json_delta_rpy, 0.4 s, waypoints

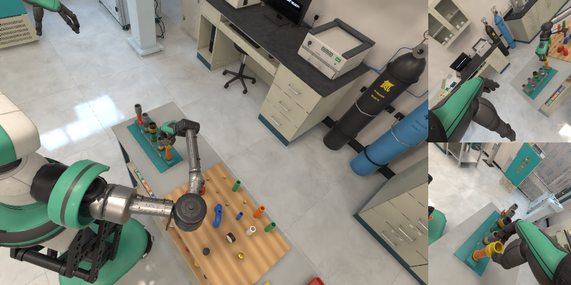R 414 -300 200, 0 0 -100, 45 90 0, 20, tips 15 28 125, 24 63 126, 6 64 125, -10 42 56, -22 41 51. L 480 133 565, 0 0 -100, -62 78 0, 96, tips 15 12 123, 21 -106 124, 4 -106 125, -13 -107 122, -28 -104 102. Base. Camera -155 -541 1111, 57 4 -82, 27 -95 15

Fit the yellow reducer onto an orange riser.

{"right": {"position": {"x": 0.7, "y": 0.2, "z": -7.3}, "rotation": {"roll": 0.4, "pitch": 2.1, "yaw": 0.0}, "grip": 0.06, "thumb": {"thumb_x": 2.4, "thumb_y": 13.8, "thumb_z": -3.3}, "index": {"index_x": -1.3, "index_y": -8.8, "index_z": -2.8}, "middle": {"middle_x": -0.2, "middle_y": -3.9, "middle_z": -1.3}, "ring": {"ring_x": -0.2, "ring_y": 0.3, "ring_z": -0.4}, "little": {"little_x": 0.8, "little_y": -0.8, "little_z": 0.7}}, "left": {"position": {"x": 0.0, "y": -0.1, "z": 0.0}}}
